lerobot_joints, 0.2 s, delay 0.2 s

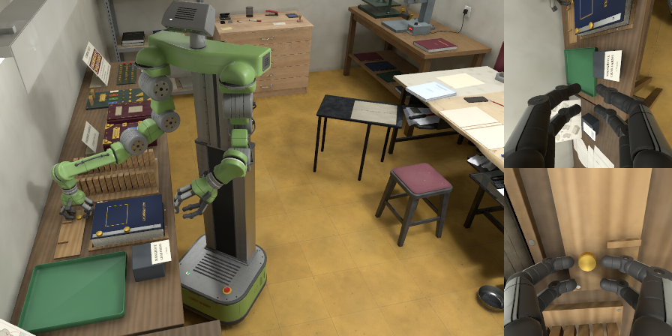R joints 28 -7 64 34 34 -111 62, 465 -411 -5, -4 -3 -100, 59 -81 0, 34, tips 18 -25 131, 18 25 130, -18 25 130, -18 -25 130. L joints 26 -36 81 84 102 -137 -1, 471 185 278, 46 -59 -67, -41 52 -75, 20, tips 18 18 147, 18 -18 146, -18 -18 146, -18 18 147. Torso joints 756. Base. Camera 1285 895 1208, -72 -38 -58, -46 89 -1
{"right_j1.pos": 27.6, "right_j2.pos": -7.5, "right_j3.pos": 63.8, "right_j4.pos": 34.0, "right_j5.pos": 33.5, "right_j6.pos": -111.3, "right_j7.pos": 62.3, "right_grip.pos": 27, "right_thumb_x.pos": 18.3, "right_thumb_y.pos": -25.1, "right_thumb_z.pos": 130.5, "right_index_x.pos": 18.4, "right_index_y.pos": 25.2, "right_index_z.pos": 130.4, "right_middle_x.pos": -18.4, "right_middle_y.pos": 24.5, "right_middle_z.pos": 130.0, "right_ring_x.pos": -18.4, "right_ring_y.pos": -24.6, "right_ring_z.pos": 130.1, "left_j1.pos": 26.2, "left_j2.pos": -36.0, "left_j3.pos": 81.5, "left_j4.pos": 83.6, "left_j5.pos": 102.0, "left_j6.pos": -137.4, "left_j7.pos": -0.7, "left_grip.pos": 16, "left_thumb_x.pos": 18.4, "left_thumb_y.pos": 17.9, "left_thumb_z.pos": 146.6, "left_index_x.pos": 18.4, "left_index_y.pos": -18.2, "left_index_z.pos": 146.4, "left_middle_x.pos": -18.4, "left_middle_y.pos": -18.2, "left_middle_z.pos": 146.4, "left_ring_x.pos": -18.4, "left_ring_y.pos": 17.7, "left_ring_z.pos": 146.8, "t1.pos": 756.1, "forward.pos": 0.0, "left.pos": 0.0, "turn_left.pos": 0.0}

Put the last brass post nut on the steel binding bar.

{"right_j1.pos": 27.7, "right_j2.pos": -7.2, "right_j3.pos": 63.6, "right_j4.pos": 33.6, "right_j5.pos": 33.9, "right_j6.pos": -111.6, "right_j7.pos": 62.3, "right_grip.pos": 14, "right_thumb_x.pos": 18.3, "right_thumb_y.pos": -17.6, "right_thumb_z.pos": 130.0, "right_index_x.pos": 18.4, "right_index_y.pos": 18.2, "right_index_z.pos": 129.8, "right_middle_x.pos": -18.4, "right_middle_y.pos": 17.8, "right_middle_z.pos": 129.5, "right_ring_x.pos": -18.4, "right_ring_y.pos": -17.9, "right_ring_z.pos": 129.6, "left_j1.pos": 26.1, "left_j2.pos": -35.9, "left_j3.pos": 81.5, "left_j4.pos": 83.5, "left_j5.pos": 102.0, "left_j6.pos": -137.4, "left_j7.pos": -0.6, "left_grip.pos": 16, "left_thumb_x.pos": 18.4, "left_thumb_y.pos": 17.9, "left_thumb_z.pos": 146.7, "left_index_x.pos": 18.4, "left_index_y.pos": -17.6, "left_index_z.pos": 147.0, "left_middle_x.pos": -18.4, "left_middle_y.pos": -17.6, "left_middle_z.pos": 147.0, "left_ring_x.pos": -18.4, "left_ring_y.pos": 17.7, "left_ring_z.pos": 147.0, "t1.pos": 755.9, "forward.pos": 0.0, "left.pos": 0.0, "turn_left.pos": 0.0}
